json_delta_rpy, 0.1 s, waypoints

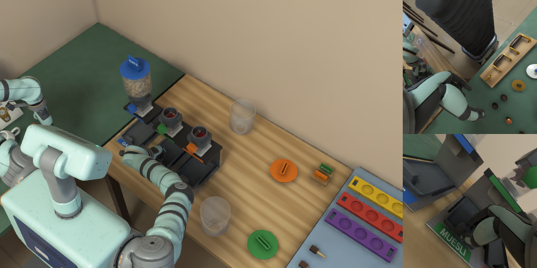R 497 140 35, 10 -2 -99, 99 -6 11, 7, tips 13 29 104, 18 49 105, 3 49 105. L 289 498 220, 7 54 -84, 4 84 54, 31, tips 13 -9 104, 12 -69 105, 5 -37 62. Base. Camera -165 -556 1478, 48 35 -80, 58 -81 -1

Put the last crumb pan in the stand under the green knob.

{"right": {"position": {"x": -0.5, "y": 0.0, "z": 0.8}, "rotation": {"roll": -0.1, "pitch": -0.5, "yaw": 0.0}, "grip": 0.00, "thumb": {"thumb_x": 1.3, "thumb_y": 14.3, "thumb_z": -5.1}, "index": {"index_x": -1.0, "index_y": -10.4, "index_z": -4.0}, "middle": {"middle_x": 0.4, "middle_y": -7.5, "middle_z": -3.5}}, "left": {"position": {"x": -0.3, "y": 0.0, "z": 0.0}, "rotation": {"roll": 0.1, "pitch": 0.0, "yaw": 0.0}, "thumb": {"thumb_x": 0.2, "thumb_y": -0.3, "thumb_z": 0.5}, "index": {"index_x": 0.0, "index_y": 0.2, "index_z": 0.0}, "middle": {"middle_x": 0.0, "middle_y": -0.1, "middle_z": -0.6}}, "base": {"forward": -0.2, "left": 0.3, "turn_left": 0.0}}
